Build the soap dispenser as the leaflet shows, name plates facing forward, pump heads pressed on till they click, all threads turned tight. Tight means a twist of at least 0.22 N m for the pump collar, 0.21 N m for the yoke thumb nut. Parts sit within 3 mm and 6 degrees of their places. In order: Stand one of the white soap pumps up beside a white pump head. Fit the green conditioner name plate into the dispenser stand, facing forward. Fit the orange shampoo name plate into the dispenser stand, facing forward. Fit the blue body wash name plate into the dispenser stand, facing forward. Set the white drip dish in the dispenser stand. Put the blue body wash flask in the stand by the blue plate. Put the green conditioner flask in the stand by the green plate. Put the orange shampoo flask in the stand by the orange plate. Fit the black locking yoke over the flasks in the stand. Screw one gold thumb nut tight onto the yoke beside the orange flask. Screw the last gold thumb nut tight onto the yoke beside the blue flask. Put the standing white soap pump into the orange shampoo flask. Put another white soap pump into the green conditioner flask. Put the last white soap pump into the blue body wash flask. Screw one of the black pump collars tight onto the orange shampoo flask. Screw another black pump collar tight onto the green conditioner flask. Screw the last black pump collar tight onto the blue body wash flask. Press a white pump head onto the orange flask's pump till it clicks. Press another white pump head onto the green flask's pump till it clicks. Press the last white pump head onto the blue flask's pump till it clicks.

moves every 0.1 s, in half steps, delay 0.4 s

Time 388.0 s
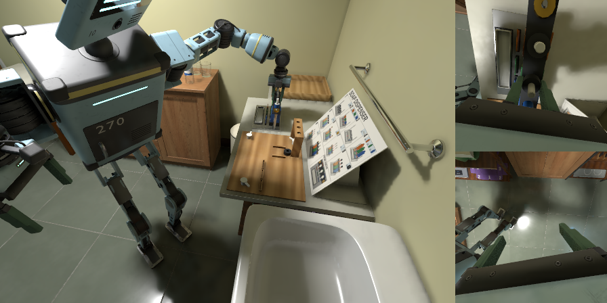C539 R408587321515599501505500400110e330558300 L572628518500600498591500458033e499549533

hold
hold
L500500500500498500490
L500500500500498500490
L500500500500500500490
hold
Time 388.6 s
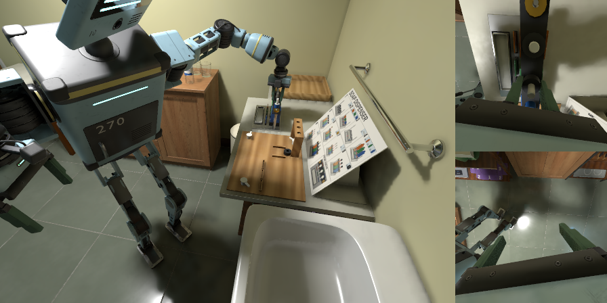C539 R408587321515599501505500400110e331558300 L572628518500600498592499460033e499549533

hold
L500500500500504500500
L500500500500510500500
L500500500500514500500
L500500500500514500500
L500500500500510500500
hold
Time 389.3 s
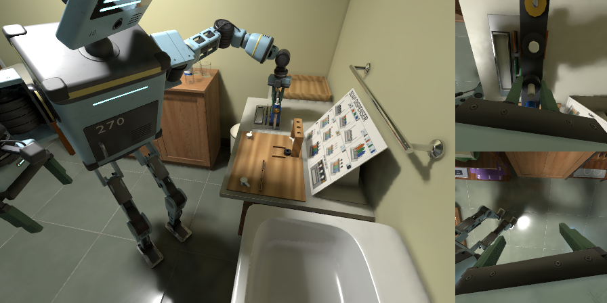C539 R408587321515599501505500400110e330558300 L572628518500600498591500458032e499549533

hold
L500500500500502500510
hold
hold
hold
